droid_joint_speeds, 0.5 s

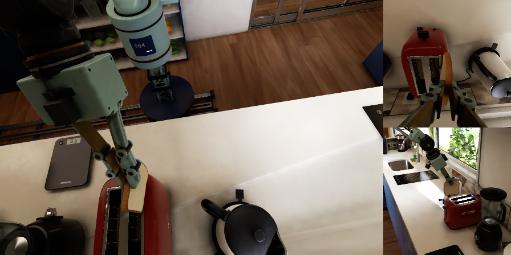R joints -3 32 97 9 20 5, 976 72 318, 50 8 -86, 12 98 16, 12. Torso joints 217. Camera 1103 237 720, -48 -3 -88, 12 99 -10

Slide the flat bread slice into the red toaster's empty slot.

[0.01, 0.15, -0.33, -0.33, 0.22, -0.03, 0.93, 0.000]
